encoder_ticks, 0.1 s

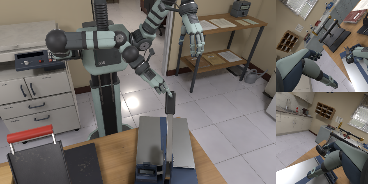R joints 123 6 83 93 53 12 1, 513 151 306, 8 48 -87, 97 15 17, 57, tips 12 -7 104, 12 88 104, 5 36 63, -9 33 55. L joints 160 22 50 69 77 -37 -49, 516 224 487, 0 0 -100, -100 0 0, 81, tips 13 10 103, 18 -89 104, 3 -89 105, -11 -90 102. Torso joints 782. Camera 1079 -165 812, -73 26 -63, 33 94 1
3447,2114,2992,3105,2652,2180,2063,57,12,-7,104,12,88,104,5,36,63,-9,33,55,3866,2297,2615,2834,2919,1622,1488,81,13,10,103,18,-89,104,3,-89,105,-11,-90,102,782

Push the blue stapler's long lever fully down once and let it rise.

3416,2097,3003,3159,2671,2222,2105,56,12,-6,104,12,87,105,5,36,62,-9,33,55,3867,2297,2615,2835,2919,1622,1488,81,13,10,103,18,-89,104,3,-89,105,-11,-90,102,782
